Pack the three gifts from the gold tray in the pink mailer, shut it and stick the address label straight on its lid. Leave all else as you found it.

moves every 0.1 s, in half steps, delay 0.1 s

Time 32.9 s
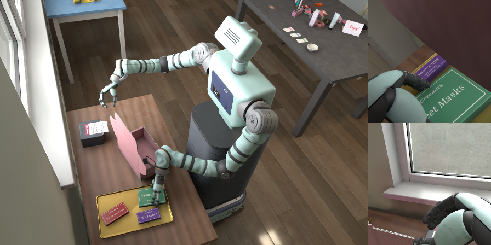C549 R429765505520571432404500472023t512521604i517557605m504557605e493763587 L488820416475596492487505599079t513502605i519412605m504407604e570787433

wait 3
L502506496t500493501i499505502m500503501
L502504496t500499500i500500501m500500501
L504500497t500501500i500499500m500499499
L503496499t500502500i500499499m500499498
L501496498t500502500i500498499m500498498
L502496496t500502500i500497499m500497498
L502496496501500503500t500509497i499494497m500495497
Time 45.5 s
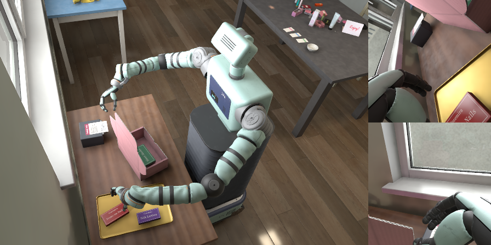C549 R429773504521571433404501472023t512521604i517557605m504557605e490762594 L453801396477596486560503420072t513503604i518419606m504418605e547752392

R505528503e483500523 L504526502e500562496
R506508501499500502500e483492520 L504508502499500502500e500548491
R504496500e487486511 Le497522496
Re495490502 L503494499
hold
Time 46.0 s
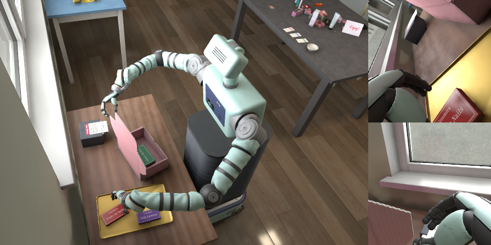C549 R429780504520571432404501472023t512521604i517557605m504557605e486760600 L453808396476596486560503420072t513503604i518419606m504418605e548766390

hold
hold
L496510498
L490522493
L488534489501502498500
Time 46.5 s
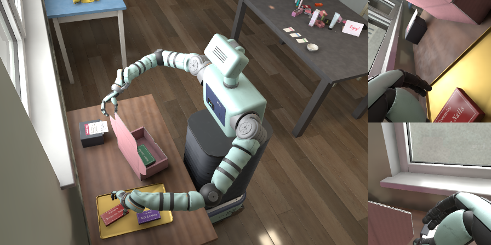C549 R429780504521571432404501472023t512521604i517557605m504557605e487760600 L452809395476596486560503420072t513503604i518419606m504418605e547766391

L486542488
L492540494501500498500
L499532497t500496500i500502500m500503500
L503520499t500491500i500508500m500508500
L503510499t500487500i500511500m500512500
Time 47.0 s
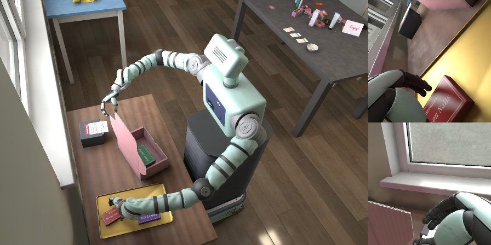C549 R429780504521571432404501472023t512521604i517557605m504557605e487760600 L449820393478597488559503420070t513502604i518419606m504419605e540767397

Lt500489500i500511500m500511500
L504500502t500495500i500504500m500505500
Li500499500m500500499
Lt501490500i500503500m500501500
Lt502485500i500506500m500503500
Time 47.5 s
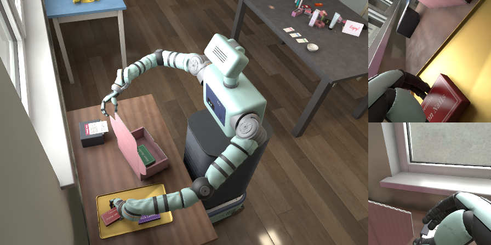C549 R429780504521571432404501472023t512521604i517557605m504557605e487760600 L449821393477597487560503420054t512495604i518429606m504428605e540767398

Lt502484499i500508499m500505499
Li500509499m500506499
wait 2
L503494499
L506486501
L515472506
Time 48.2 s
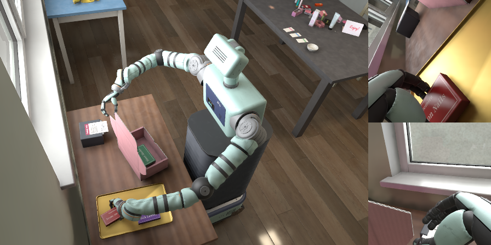C549 R429780504521571432404501472023t512521604i517557605m504557605e486760600 L449821393478597487560503420052t512494604i518429605m504428605e540767398

L529462513
L558466523499502502500
L580476533501504503500
L593484538502504501500
L599488543500504500500
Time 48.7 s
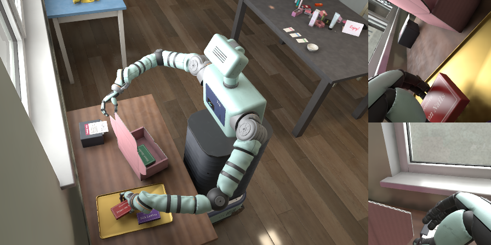C549 R429780504521571432404501472023t512521604i517557605m504557605e487760600 L463813399476596487558503419052t513494604i518429605m504428605e555771389

L598488547500504500500
R502496501 L596484550503506499500
L590480556
L584474560500504500500
L576468567
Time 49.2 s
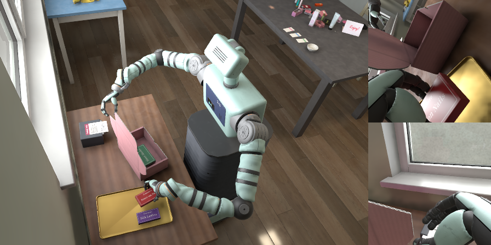C549 R429780504521571432404501472023t512521604i517557605m504557605e486760600 L488809413475596487556504417052t513494604i518429605m504428605e579772381

L565466575
L547464583503502499500
L527462591e473512508
L504464595501502498500e441520519
L482468594e417520529
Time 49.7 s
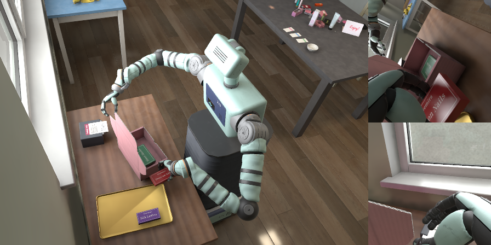C549 R429780504521571432404501472023t512521604i517557605m504557605e486760600 L501800435474596488555504416052t513494604i518429605m504428605e584771379

L461476592e403520539
L449484588503500499500e398520548
L439490581503498499500e402516557
L431496576e408510563
L429500571500498500500e418506566
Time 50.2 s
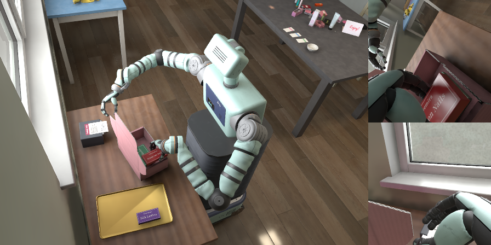C549 R429780504521571432404501472023t512521604i517557605m504557605e486760600 L487796459476596488555503417052t513494604i518429605m504428605e558776391

L431504563502496501500
L446504546502498501500
L465502529
L484498514502498501500
hold
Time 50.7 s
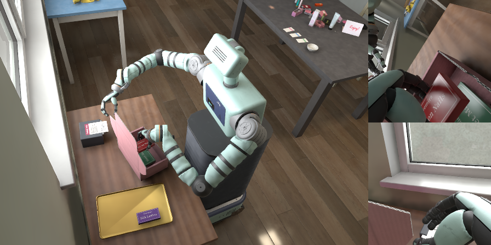C549 R429780504521571432404501472023t512521604i517557605m504557605e486760600 L472797473477597488556503418052t513494604i518429605m504428605e541776405

hold
hold
L501498498
hold
L503506499
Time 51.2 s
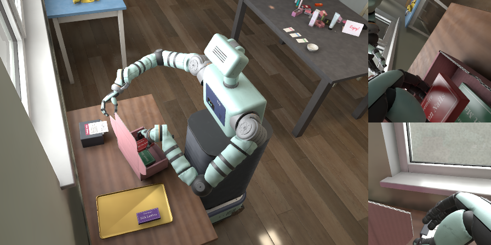C549 R429780504521571432404501472023t512521604i517557605m504557605e486760600 L472798473477597488557504418052t513494604i518429605m504428605e541776406

L504520497
L504540497
L503564499
L503572499500502500500
L503560499
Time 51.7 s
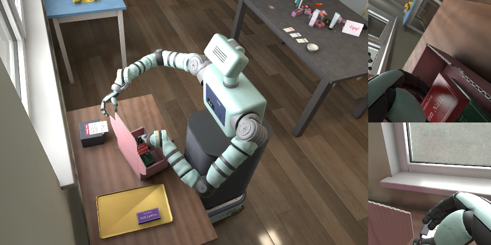C549 R429780504521571432404501472023t512521604i517557605m504557605e486760600 L472809473477597488557503418052t513494604i518429605m504428605e544781407

L503542499t500492500i500504500m500503500
L503524499t499500500i500501500m500501500
L501508498t500501500i500499500m500499500
L503502499t500501500i500498500m500498500
Lt501502500i500498500m500497500
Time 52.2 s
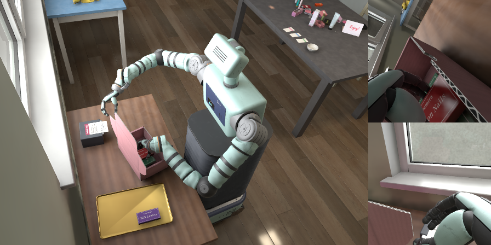C549 R429780504521571432404501472023t512521604i517557605m504557605e486760600 L472818473477597488556503418055t512495604i518428605m504427605e547785409

Lt501503500i500497500m500497500
Lt502509500i500492500m500493500
Lt502510500i500493500
Lt502510500
hold
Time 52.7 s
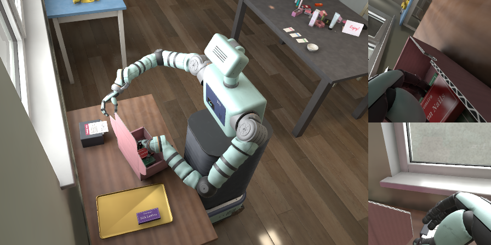C549 R429780504521571432404501472023t512521604i517557605m504557605e486760600 L472818473477597488556503417070t511502604i518420605m503420605e547785409

Lt503503500
R503490499 L503492499t502501500i500501500
R503474499499500502500e499468502 L503478499499500502500t501493501i500505501m500502500e497470496
R504456500e501440503 L501458498t500487502i500508501m500504500e497440492
R506446501e502432501 L503446499t500485502i500509501m500505500e497426494
R507448499e499440497 L506448501t500502499i500496499m500498500e497430494
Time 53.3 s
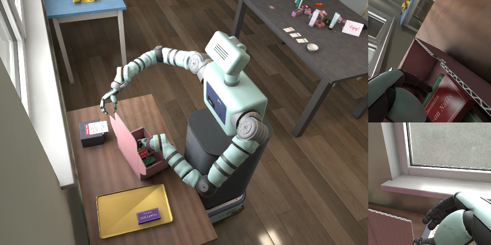C549 R429775504520571432404500472023t512521604i517557605m504557605e486753601 L472813473476596487556503417065t513500605i518423606m504421605e547778408

R503454499e500446496 L503452499e497434496
R498466499e501454494 L501462498i500493499e500438500
R499478497e502462492 L501478498e504448502
R501494498e500480496 L503494499501500498500e500472500
Re499498497 Le498492499
